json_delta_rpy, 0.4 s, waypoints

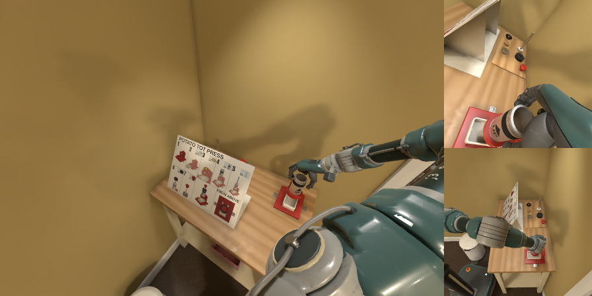R 195 -605 168, -1 1 -100, 100 -4 -1, 60, tips 15 9 124, 23 84 125, 6 84 125, -10 40 66, -22 40 59. Base. Camera 112 -65 714, 57 -52 -64, -68 -73 0

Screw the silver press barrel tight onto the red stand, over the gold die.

{"arm": {"position": {"x": -0.6, "y": -0.4, "z": -0.1}, "rotation": {"roll": 0.9, "pitch": -0.3, "yaw": 26.3}, "thumb": {"thumb_x": -0.2, "thumb_y": -0.2, "thumb_z": -0.1}, "index": {"index_x": 0.1, "index_y": 0.5, "index_z": 0.0}, "middle": {"middle_x": 0.0, "middle_y": 0.5, "middle_z": -0.2}, "ring": {"ring_x": 0.0, "ring_y": 0.1, "ring_z": 0.2}, "little": {"little_x": 0.2, "little_y": 0.0, "little_z": 0.0}}, "base": {"forward": 0.0, "left": -0.1, "turn_left": 0.0}}
